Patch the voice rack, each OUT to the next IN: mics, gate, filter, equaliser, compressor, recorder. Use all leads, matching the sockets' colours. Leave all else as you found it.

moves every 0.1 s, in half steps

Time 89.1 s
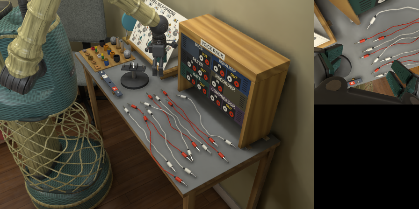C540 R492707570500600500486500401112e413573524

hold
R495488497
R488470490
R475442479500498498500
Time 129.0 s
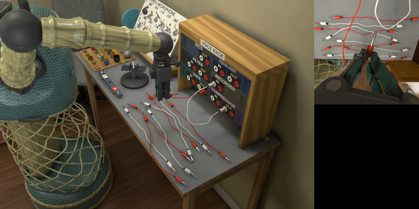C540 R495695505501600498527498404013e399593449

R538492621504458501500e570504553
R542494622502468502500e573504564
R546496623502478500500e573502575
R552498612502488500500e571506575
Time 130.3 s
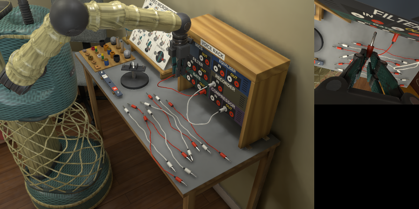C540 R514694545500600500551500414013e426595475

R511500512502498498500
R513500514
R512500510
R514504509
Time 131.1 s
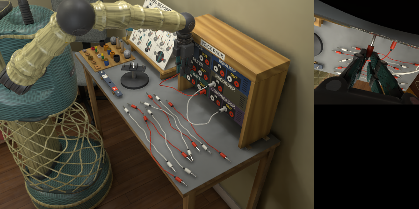C540 R520695549501600501552500414014e430597479

hold
hold
R503500503506500489500
R508502507514500479500
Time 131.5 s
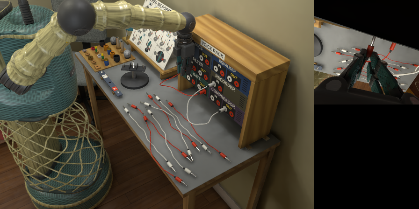C540 R520695550502600501552500415013e430597479

R509502506517500472500e472500457
R514502509518500470500
R521502512515500474500
R528500519512500481500
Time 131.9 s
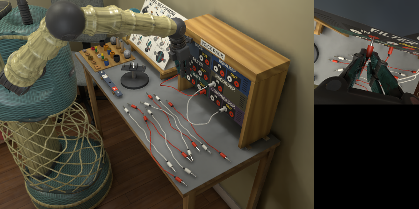C540 R520696550520597512552500414014e424597471

R531500522508500488500
R526500517
R530498518
R531500520
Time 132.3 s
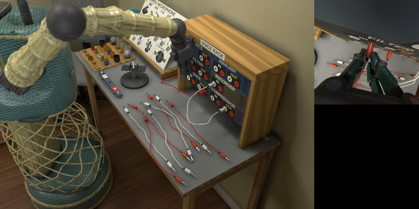C540 R523696551523596514552500414014e425597472

R524500517
R519500512
R514500509
R507500505
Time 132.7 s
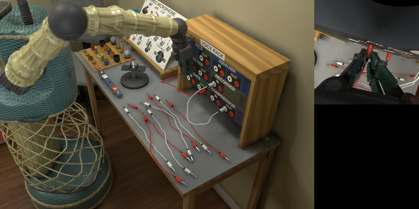C540 R524696552523596514552500414013e426597472

hold
R506500507501500496510
R506498507501500496508
R503500503
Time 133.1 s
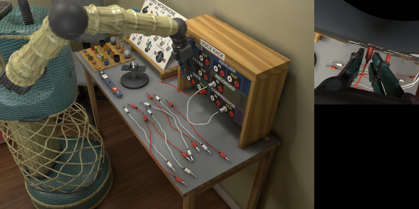C540 R525696553525596515552500414022e426596473

R499500496
R499498494
R495492497
R489478496
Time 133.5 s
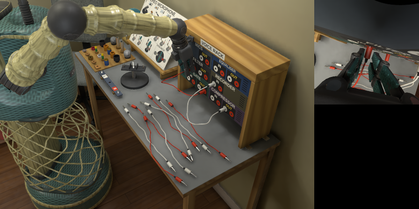C540 R525696552526595515552500414022e424596472

R475454489e468486476
R462434473500500500506
R460432445
R471446420
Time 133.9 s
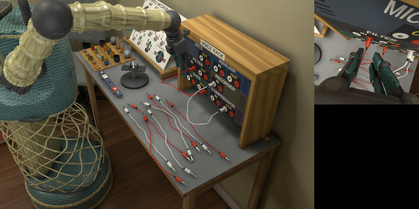C540 R518684545526595515552499414027e414592464

R503486399500508502500e465516440
R534524389499518504500e495528456
R551544391498536509500e514516491
R553546401494554511500e525502521
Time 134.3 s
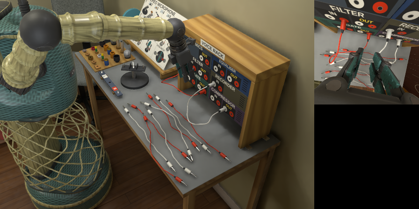C540 R523686523525596512539501408028e411596455

R554544407495566513500
R558546408497572513500
R562546405499572513500
R561546403499572513500e558528533
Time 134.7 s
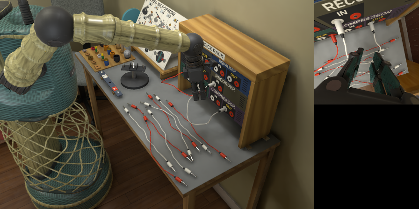C540 R535696502517599499489501401028e420597463

R564548405501572512500
R564554407504572511500
R562570415506570511500
R554586427506566509500e572578511
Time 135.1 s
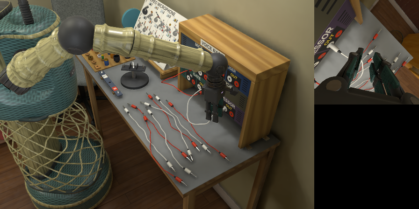C540 R547705484507600497445501416028e434609467

R540606449504552507500e560578506
R526612468503534503500e549572502
R513594485500516500500e533552501
R503564497
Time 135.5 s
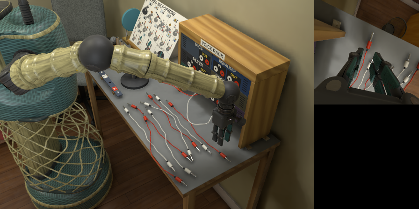C540 R555730474501600499420500439028e444624468

R501530504500500498500
hold
hold
hold
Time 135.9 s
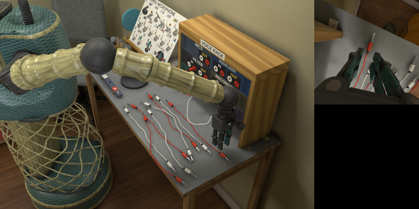C540 R555734474501600499420500439028e446626468

R498512500
R498526500500502500500
R496540499
R498546498
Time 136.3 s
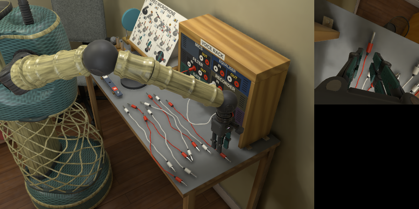C540 R555740474501600499420500440028e447628468

R498542500
R500532500
R500522502
R498514502
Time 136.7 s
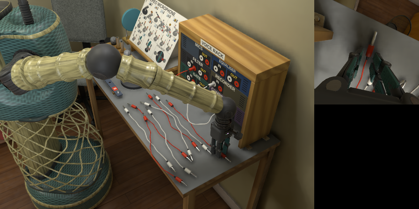C540 R555747474501600499420500440028e449631468

R498506500
hold
R500502500
hold
R500502500498500500490
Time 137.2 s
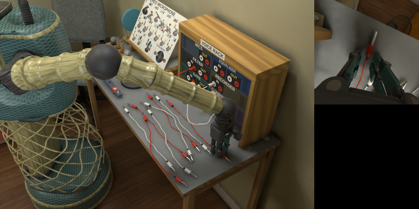C540 R554747474501600499420500440027e449632468

R500502500498500500490
R500502500500500500477
hold
hold
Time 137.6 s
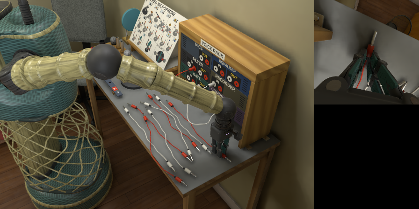C540 R555747474501600499420500440013e449632468

hold
R498500500
R498490500e497498495
R494476501e490488492
R476452501500498500500e473460487
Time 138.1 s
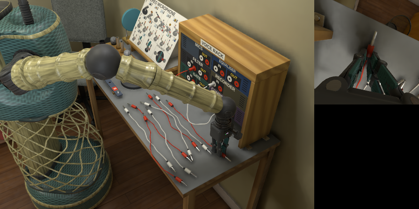C540 R554745473501600499420500440013e448630467

R449432501500494500500e451434480
R420422499500482500500e427420462
R397426495502468500500e407420446
R384430492502454500500e392428433
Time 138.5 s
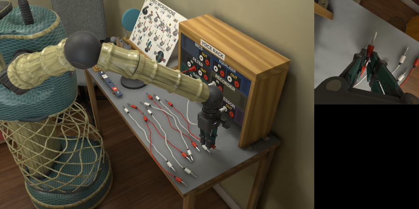C540 R538730473503600499429501430013e433614460

R380434493504444501500e386444424
R381436497504440501500e384458424
R384436504504440501500e385468428
R393438525502440502500e397478440
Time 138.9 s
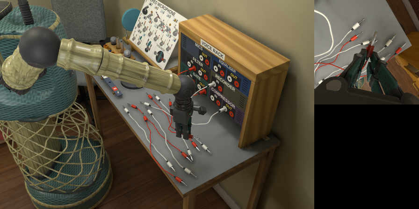C540 R513716472504600503464504407013e408604444

R412442547502438502500
R464454571505438503500
R520464584505438503500
R571480577503438503500e575528527
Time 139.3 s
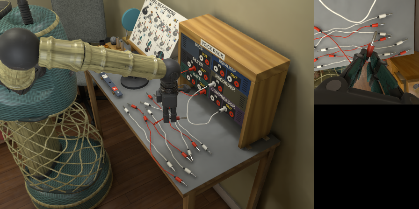C540 R504706486502600506509506401013e401602440

R602492564504440501500e599544534
R614506554504448501500e605550543
R613516552504458499500e605550551
R597532551502474500500e591546552
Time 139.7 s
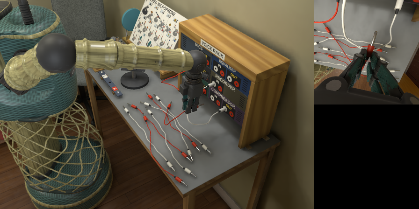C540 R526706498497600508546509412013e423612450

R575542545502488498500
R547538529
R523524513
R507510505500500498500
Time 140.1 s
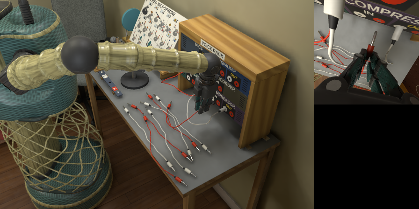C540 R537713505496600508551509415013e434618457

hold
hold
hold
hold
hold
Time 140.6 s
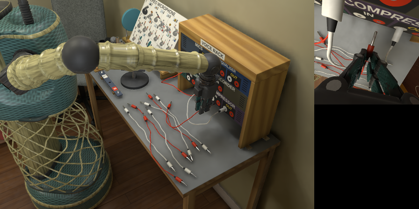C540 R538714505497600508551509415013e434618457

R507500505
R512502508
R514502509
R514500509
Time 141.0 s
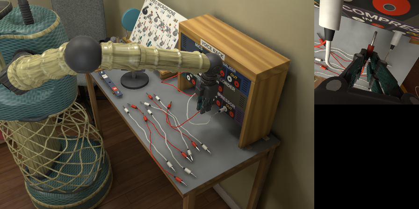C540 R540714506497600508551509415013e436619459

R512502510
R513508512
R514504509
R512500508
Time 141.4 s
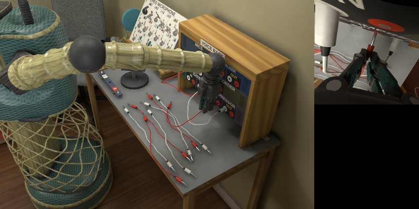C540 R542715508497600508551509415013e439620462

hold
R502500502500500500500
R500498500
hold
R500500502
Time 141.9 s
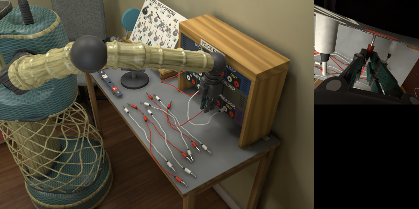C540 R544715509497600508551509415013e439621462

R505502503506502489500
R509504506513502477500
R512504508519502472500e468510445
R519502510519504472500e471512451
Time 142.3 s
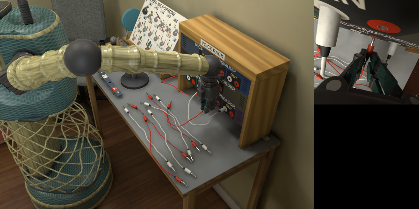C540 R544716509509598516552509415013e435621456

R526500515512502479500e487510476
R535498521e507508503
R533500522
R524500517
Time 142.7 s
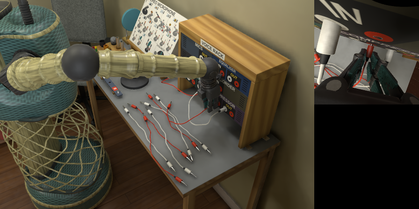C540 R548716511517597520552509415013e435623454

R514500509
hold
R507500505
R502500502
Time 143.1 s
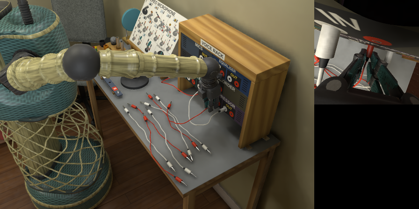C540 R548716512517597520552509415013e435623454

hold
hold
R501500504500500500510
R500500502500500500508
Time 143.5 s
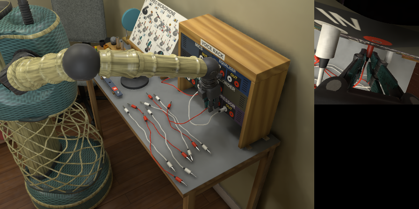C540 R548716512517597520552509415014e435623454

R498494498
R492484493
R486468491
R481458488500500500479
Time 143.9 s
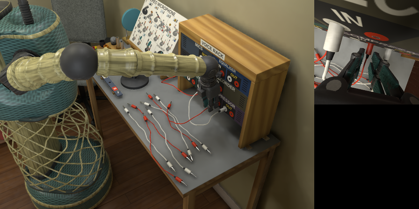C540 R547713510517596520552509415021e433621453

R476450483
R469446478e462480475
R461438482e455476473
R456432493e455468481
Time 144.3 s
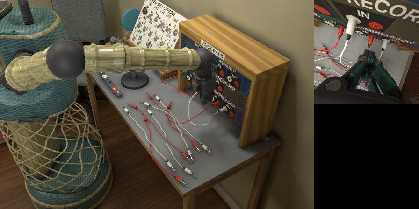C540 R542703507517596520552509415000e424616448

R452422516498500500500e456456495
R449418539496500501500e461448510
R449412560494500501500e464440524
R448410572494498501500e469438535
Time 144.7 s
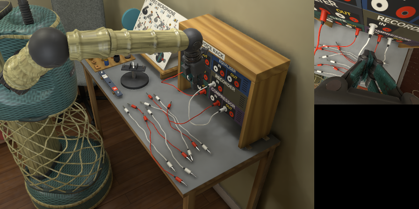C540 R530684513518597518551507414000e415605449

R447410579492498500500e468438542
R447410579492500500500e469440545
R448414583494500501500e471442547
R450428584494500501500e477448548
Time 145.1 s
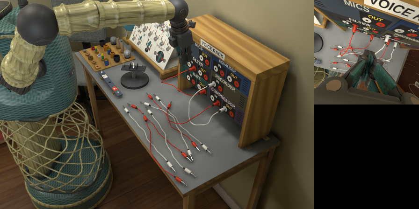C540 R518665530518598513552502414000e408591458

R462478582e495466544
R478530570e514486538
R497568546e528504525
R509580525e533516513
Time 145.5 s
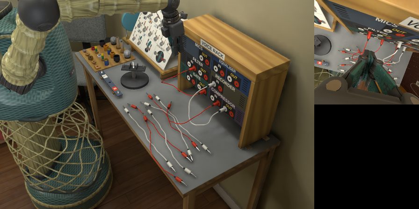C540 R512668544518598511552500414000e409587467

R513578512e534520507
R512568508e530518506
R509560506500500500500e526516507
R508550507e522514506
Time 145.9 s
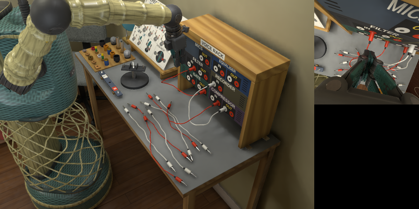C540 R515683546517598511552500414000e416590469

R507536505e517510505
R504522501500500500522e511506502
R502510502e504504501
Re500502500
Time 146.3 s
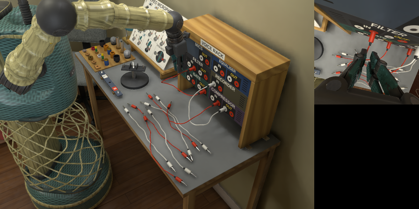C540 R516689547517598511552500414020e419592469

hold
R500500500
R500508502
R502518502
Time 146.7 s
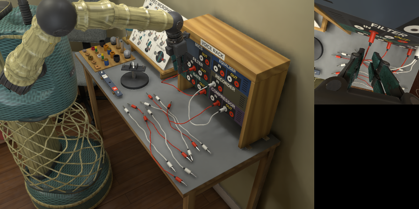C540 R516689547517598511552500414022e419592470

R505524503
R503524503
R503522503
R503518503
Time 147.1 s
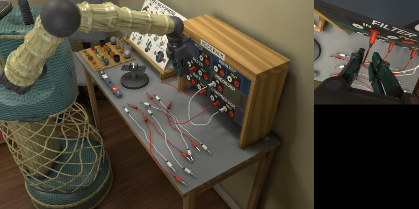C540 R517694548517598511552500414022e421594471

R502512502
R500504502
hold
hold
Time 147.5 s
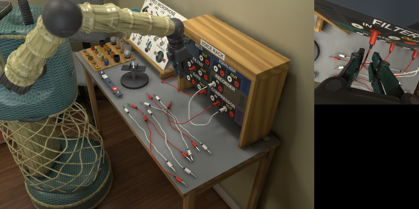C540 R517696548517598511552500414022e422594471

R507500505
R514500509
hold
hold
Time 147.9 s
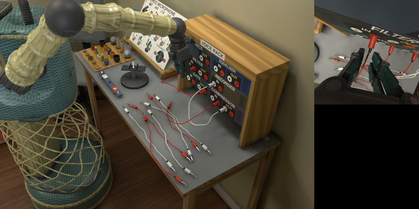C540 R519696549517598511552500414022e423594473

R500498500
R500498500500500500478
hold
hold
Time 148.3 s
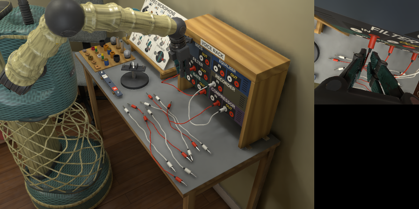C540 R519696549517598511552500414006e423594473

R500500500
hold
hold
R502500502
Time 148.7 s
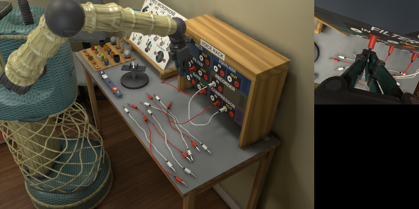C540 R519696549517598511552500414006e423595473

R505500503
R507500505
R512500508e509506502
R514500509e511506502
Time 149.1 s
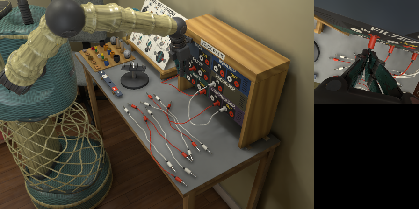C540 R519696549516598510552500414006e424595473

R519500510
R521500512
R526500517
R526502517
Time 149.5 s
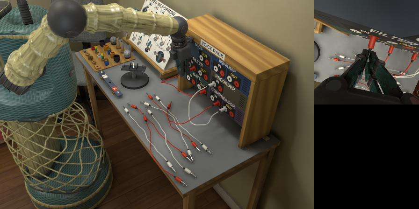C540 R520696549515598510552501414006e426596474

R524502515
R524502515503500493500
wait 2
R512500508502500498516
R500500502500500500500
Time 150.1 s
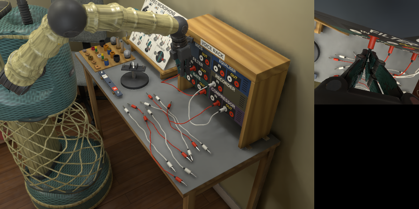C540 R520696549515598509552500414006e426595474

R489498494
R474490483
R453480469
R432480457500498500478e439484445
